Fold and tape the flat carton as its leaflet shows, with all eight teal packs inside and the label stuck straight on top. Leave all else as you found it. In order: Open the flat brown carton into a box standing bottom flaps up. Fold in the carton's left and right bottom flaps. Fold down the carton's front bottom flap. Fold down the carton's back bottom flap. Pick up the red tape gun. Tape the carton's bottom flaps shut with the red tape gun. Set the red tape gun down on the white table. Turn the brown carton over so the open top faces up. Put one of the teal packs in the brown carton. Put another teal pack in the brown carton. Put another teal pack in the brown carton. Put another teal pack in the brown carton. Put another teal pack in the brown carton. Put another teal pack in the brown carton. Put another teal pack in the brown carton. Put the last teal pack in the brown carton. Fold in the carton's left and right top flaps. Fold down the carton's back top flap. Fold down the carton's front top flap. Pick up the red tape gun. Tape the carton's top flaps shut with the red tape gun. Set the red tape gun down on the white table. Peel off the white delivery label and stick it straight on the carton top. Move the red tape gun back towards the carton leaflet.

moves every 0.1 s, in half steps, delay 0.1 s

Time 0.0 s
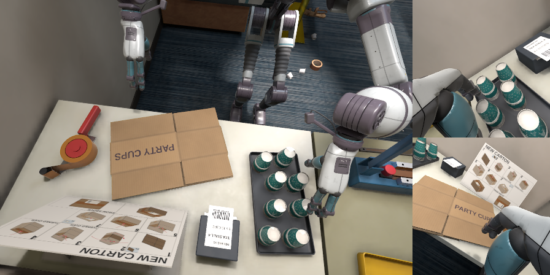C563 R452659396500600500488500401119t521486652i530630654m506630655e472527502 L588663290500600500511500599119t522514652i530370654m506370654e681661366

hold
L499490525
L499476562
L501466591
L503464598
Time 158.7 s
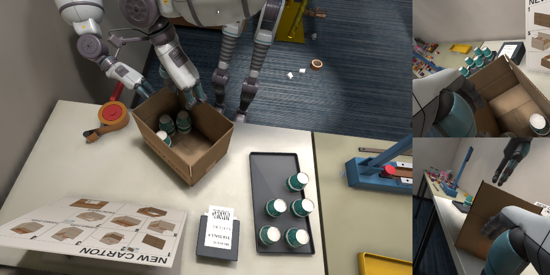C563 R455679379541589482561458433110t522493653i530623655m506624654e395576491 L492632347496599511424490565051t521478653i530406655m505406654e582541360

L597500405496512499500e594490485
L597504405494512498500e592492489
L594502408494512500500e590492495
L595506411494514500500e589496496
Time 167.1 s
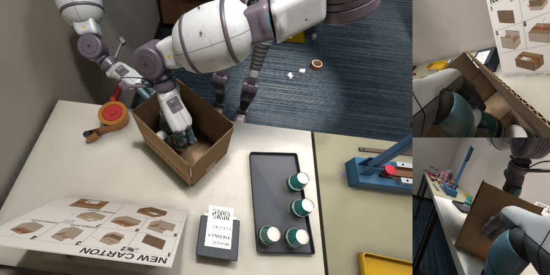C563 R455679379541589482561459432110t522493653i530623655m506624654e395577491 L487666332501600501441500581037t521470653i530415654m506411655e574561361

L500550500t500494499i500504499m500503499e493532506
L501528503t500498500i500501500m500501500e501524503
L499512502t500501500i500499500m500499500e506520500
L502504501e507514498
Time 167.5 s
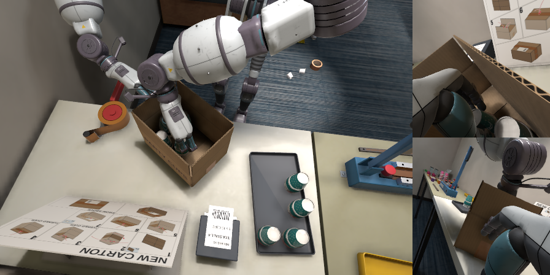C563 R455679379541589482561459432110t522493653i530623655m506624654e395576491 L487675331501600500441500581037t521471653i530415654m506411655e572569362

Lt500501500i500499500m500499500
Li500499500m500499500
Lt500503500i500496500m500497500
Lt500505500i500493500m500494500
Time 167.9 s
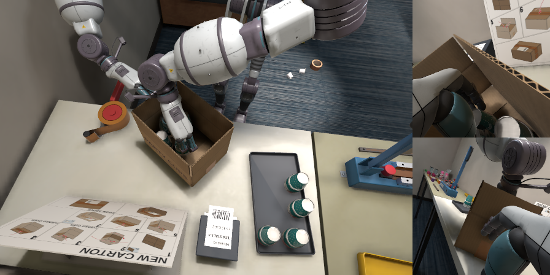C563 R455679379541589482561459432110t522493653i530623655m506624654e395576491 L487675332500600500441500581041t521473653i530413654m506410655e573571362

Lt500505500m500496500
Lt500503500i500497500m500499500
Lm500502500
Lt501500500e504506500
L500498500
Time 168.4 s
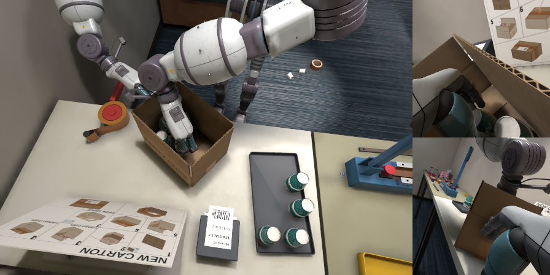C563 R455679379541589482561459432110t522493653i530623655m506624654e395576491 L487675332500600500441500581051t521478653i530407654m506406655e573571362

L500494500e507508498
L500482500
L500442500
L500396500e519436490
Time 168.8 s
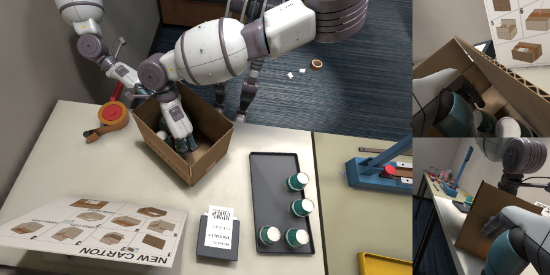C563 R455679379541589482561459432110t522493653i530623655m506624654e395577491 L487674332501600500441500581050t522478653i530407654m506407655e574572361

L502368501e523418492
L503368503e522420494
L506370500e525422497
L514380491t500502500i500498500m500498500e526414499
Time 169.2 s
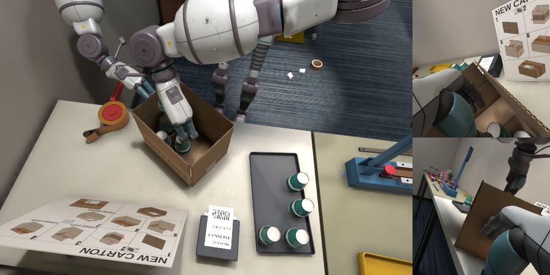C563 R455679379541589482561458433110t522493653i530623655m506624654e395576491 L487650332500600499442500581050t522478653i530407654m506407655e579557360

L539408460m500497500e545428496
L569450428e566460489
L586482407502496501500e579488486
L589494399e575496489
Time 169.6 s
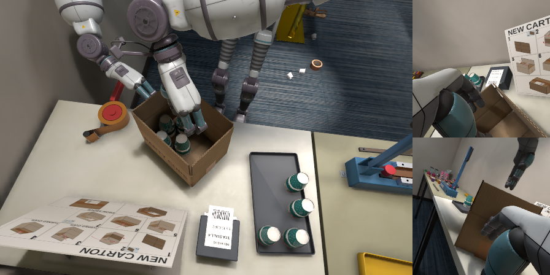C563 R455679379541589482561458432110t522493653i530623655m506624654e395577491 L495631325501600500441501581054t522479653i530405654m506405655e588544358

L589504399500496500500e568502490
L587504403500496500500e566504491
L587504405499496502500e563508492
L587502403497496501500e559506497
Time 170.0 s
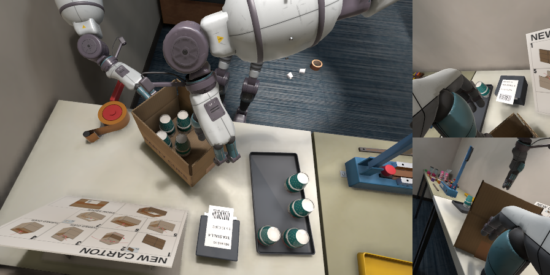C563 R456679379541589482561459432110t522493653i530623655m506624654e395577491 L513631304500600501439499579054t522479653i530405654m506404655e603544356

L588502401497496501500e550506498
L590506402498496499500e546510499
L590510402498496499500e539512498
L585508402497496501500
